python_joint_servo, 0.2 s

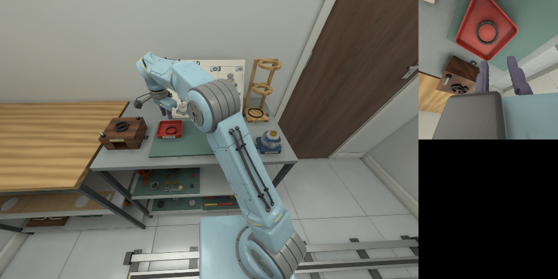R joints -35 38 3 61 -31 97 47, 545 362 133, 0 1 -100, -63 -77 0, 30. Torso joints 349. Base. Camera 20 181 516, 68 -3 -73, -4 -100 0
arm.servo_j([-0.616, 0.658, 0.045, 1.071, -0.535, 1.694, 0.825])
arm.gripper.move(0.030)
torso.move(0.349)
base.move(0.000, 0.000, 0.000)

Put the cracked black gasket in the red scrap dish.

arm.servo_j([-0.615, 0.549, 0.046, 1.194, -0.525, 1.678, 0.833])
